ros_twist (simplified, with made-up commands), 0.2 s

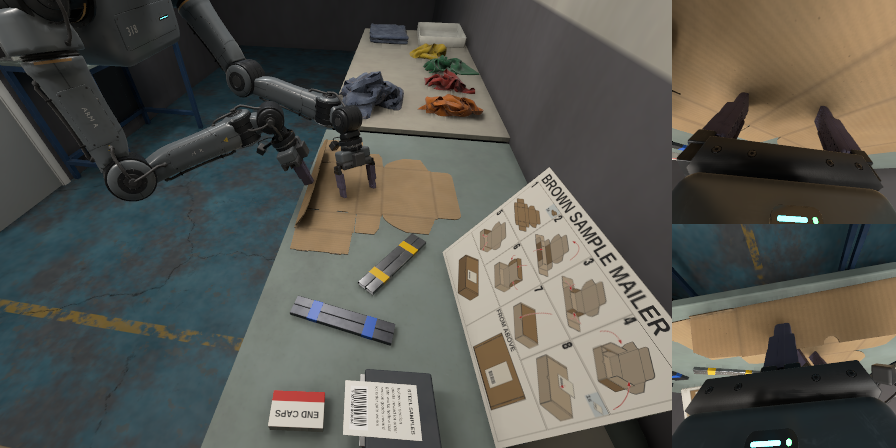R 468 -60 840, 42 1 -91, -1 100 1, 0. L 617 -29 799, 23 -32 -92, 82 57 0, 94. Base. Camera 653 -819 1394, -10 72 -69, 99 13 0

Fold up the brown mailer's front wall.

right_twist: {linear: {x: -0.124, y: -0.115, z: 0.011}, angular: {x: 0.01, y: 0.39, z: -0.01}}
right_gripper: {position: 0.001}
left_twist: {linear: {x: 0.000, y: 0.000, z: 0.000}, angular: {x: 0.00, y: 0.00, z: 0.00}}
left_gripper: {position: 0.094}
cmd_vel: {linear: {x: 0.000, y: 0.000}, angular: {z: 0.00}}
